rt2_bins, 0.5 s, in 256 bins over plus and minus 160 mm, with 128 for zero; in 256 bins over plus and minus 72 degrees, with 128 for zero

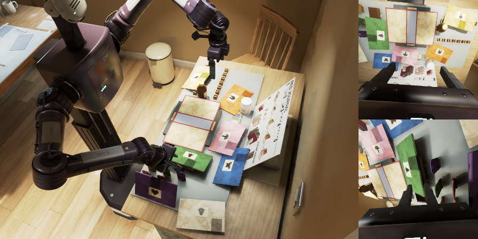R 463 -137 137, 8 46 -88, -13 -87 -47, 28. L 550 213 389, 0 0 -100, 0 100 0, 110. Base. Camera 815 -635 1185, -31 53 -79, 92 38 -10

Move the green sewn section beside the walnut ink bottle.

0 127 131 121 130 127 138 189 128 128 128 128 128 128 0 128 128 128
